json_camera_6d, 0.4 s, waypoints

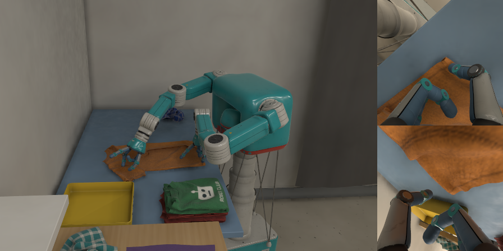R -266 175 1440, -45 89 -9, 68 27 -69, 36, tips 0 -25 123, -17 0 79, 0 25 123, -98 0 106. L 60 154 1602, 0 92 38, 25 37 -90, 40, tips 0 27 123, -17 0 79, 0 -26 123, -98 0 106. Base. Camera 786, 4 -92 -38
{"right": {"position": [-0.266, 0.175, 1.440], "rotation": [0.586, 0.369, 0.722, 0.677, 0.268, -0.686], "gripper": 0.036, "thumb": [0.000, -0.025, 0.123], "index": [-0.017, 0.000, 0.079], "middle": [0.000, 0.025, 0.123], "ring": [-0.098, 0.000, 0.106]}, "left": {"position": [0.060, 0.154, 1.602], "rotation": [0.969, -0.094, 0.229, 0.248, 0.370, -0.895], "gripper": 0.040, "thumb": [0.000, 0.027, 0.123], "index": [-0.017, 0.000, 0.079], "middle": [0.000, -0.026, 0.123], "ring": [-0.098, 0.000, 0.106]}, "base": [0.000, 0.000, 0.000]}

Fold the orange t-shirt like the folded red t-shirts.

{"right": {"position": [-0.266, 0.182, 1.437], "rotation": [0.545, 0.375, 0.750, 0.702, 0.284, -0.653], "gripper": 0.036, "thumb": [0.000, -0.026, 0.123], "index": [-0.017, 0.000, 0.080], "middle": [0.000, 0.025, 0.124], "ring": [-0.098, 0.000, 0.106]}, "left": {"position": [0.060, 0.154, 1.602], "rotation": [0.970, -0.090, 0.225, 0.242, 0.371, -0.897], "gripper": 0.039, "thumb": [0.000, 0.027, 0.124], "index": [-0.017, 0.000, 0.079], "middle": [0.000, -0.026, 0.123], "ring": [-0.098, 0.000, 0.106]}, "base": [0.000, 0.000, -0.001]}
